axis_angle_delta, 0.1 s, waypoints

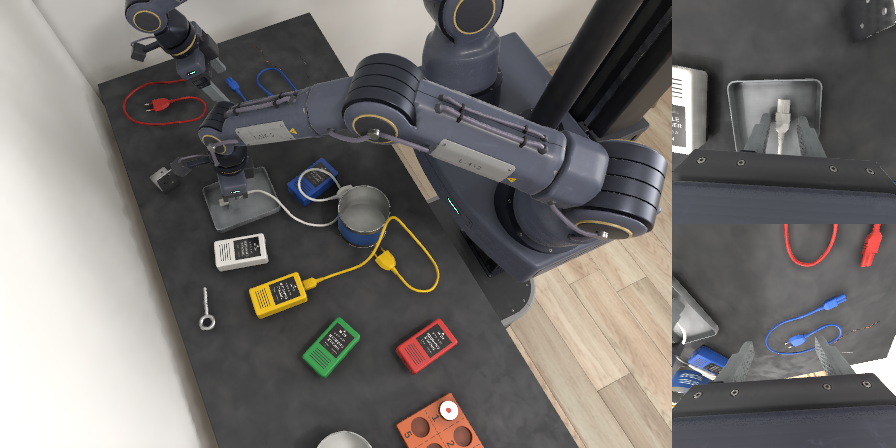R 476 -388 126, -33 8 -94, -24 -97 0, 80. L 541 -190 23, 14 -2 -99, -13 -99 0, 34. Base. Camera 536 335 912, -17 -38 -91, -91 41 0

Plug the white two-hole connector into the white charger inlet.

right position: 0.0 0.0 0.0
left position: 0.0 0.0 0.0; rotation: 0.30 0.72 0.62 0.8
